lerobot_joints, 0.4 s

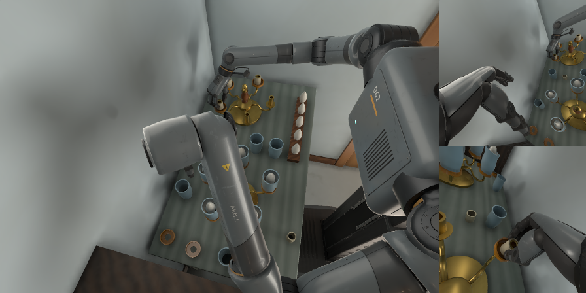R joints 9 50 -8 78 82 -62 -57, 533 -437 137, 0 1 -100, 70 72 1, 22, tips 17 27 124, 25 65 125, 6 66 124, -14 43 56. L joints 53 35 -22 114 65 -96 12, 559 48 524, 0 -1 -100, -62 78 -1, 96, tips 17 13 122, 29 -106 123, 6 -107 125, -13 -40 67. Torso joints 850. Base. Camera 394 319 1018, 12 -51 -86, -99 -9 -8
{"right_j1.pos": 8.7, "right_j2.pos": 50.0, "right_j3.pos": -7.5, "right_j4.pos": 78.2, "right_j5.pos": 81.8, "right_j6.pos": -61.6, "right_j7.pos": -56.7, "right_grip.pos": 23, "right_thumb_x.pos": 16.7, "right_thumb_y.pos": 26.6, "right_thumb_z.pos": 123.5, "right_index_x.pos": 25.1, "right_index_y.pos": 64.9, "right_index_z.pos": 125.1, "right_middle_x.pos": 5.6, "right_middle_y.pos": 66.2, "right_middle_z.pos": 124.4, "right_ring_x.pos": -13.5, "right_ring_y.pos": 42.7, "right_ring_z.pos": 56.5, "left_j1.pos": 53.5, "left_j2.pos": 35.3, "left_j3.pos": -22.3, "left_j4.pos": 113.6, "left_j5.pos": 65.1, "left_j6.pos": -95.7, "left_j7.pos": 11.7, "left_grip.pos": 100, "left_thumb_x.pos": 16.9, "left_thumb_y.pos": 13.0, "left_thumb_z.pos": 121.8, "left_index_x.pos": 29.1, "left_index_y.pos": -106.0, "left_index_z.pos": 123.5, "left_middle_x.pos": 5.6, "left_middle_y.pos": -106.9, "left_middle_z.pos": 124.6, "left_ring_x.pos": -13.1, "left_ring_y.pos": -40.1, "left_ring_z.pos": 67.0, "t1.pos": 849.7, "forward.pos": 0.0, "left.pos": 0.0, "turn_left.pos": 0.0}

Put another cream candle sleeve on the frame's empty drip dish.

{"right_j1.pos": 7.6, "right_j2.pos": 51.6, "right_j3.pos": -6.3, "right_j4.pos": 81.3, "right_j5.pos": 82.5, "right_j6.pos": -63.1, "right_j7.pos": -55.3, "right_grip.pos": 28, "right_thumb_x.pos": 16.5, "right_thumb_y.pos": 23.8, "right_thumb_z.pos": 123.7, "right_index_x.pos": 25.1, "right_index_y.pos": 66.7, "right_index_z.pos": 125.3, "right_middle_x.pos": 5.6, "right_middle_y.pos": 69.1, "right_middle_z.pos": 124.7, "right_ring_x.pos": -13.4, "right_ring_y.pos": 42.8, "right_ring_z.pos": 56.4, "left_j1.pos": 53.4, "left_j2.pos": 35.3, "left_j3.pos": -22.3, "left_j4.pos": 113.6, "left_j5.pos": 65.0, "left_j6.pos": -95.7, "left_j7.pos": 11.7, "left_grip.pos": 100, "left_thumb_x.pos": 16.9, "left_thumb_y.pos": 12.7, "left_thumb_z.pos": 122.0, "left_index_x.pos": 29.1, "left_index_y.pos": -106.0, "left_index_z.pos": 123.5, "left_middle_x.pos": 5.6, "left_middle_y.pos": -106.9, "left_middle_z.pos": 124.6, "left_ring_x.pos": -12.9, "left_ring_y.pos": -40.2, "left_ring_z.pos": 66.9, "t1.pos": 849.8, "forward.pos": -0.1, "left.pos": 0.0, "turn_left.pos": 0.0}
